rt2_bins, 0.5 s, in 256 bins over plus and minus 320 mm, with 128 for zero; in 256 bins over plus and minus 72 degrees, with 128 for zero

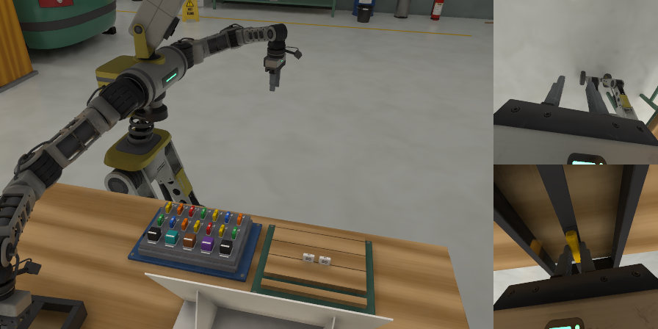R 115 -826 53, 4 -30 -95, 99 15 0, 16. L 398 329 200, 0 0 -100, -11 -99 0, 41. Base. Camera 698 -1126 790, -23 81 -55, 96 28 1

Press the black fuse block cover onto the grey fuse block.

0 128 128 150 128 128 128 254 128 128 128 128 128 128 160 128 128 128
